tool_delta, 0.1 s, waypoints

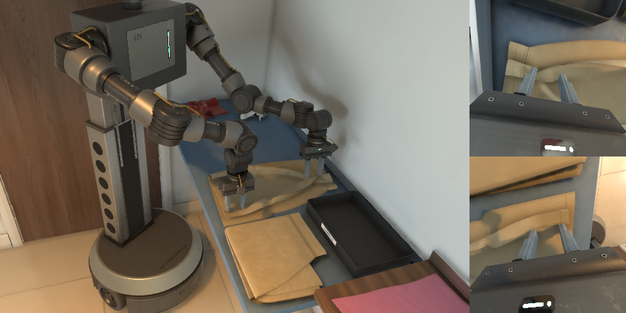R 48 893 1024, 1 100 0, -93 1 -36, 43. L 341 856 1187, 5 98 -17, -95 -1 -32, 44. Base. Camera 924, 3 56 83, 100 -5 0

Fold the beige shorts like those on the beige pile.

R500500502499500499500 L500499499 B500500500
